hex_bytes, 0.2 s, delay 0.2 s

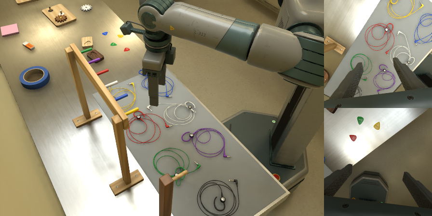R -56 674 1182, 0 100 0, 21 0 98, 128. L -7 631 614, 0 100 0, 23 0 97, 76. Camera 847, 1 75 66, 100 -1 0

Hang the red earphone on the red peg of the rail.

80580180380080080000097288DA0B81480AA559FF
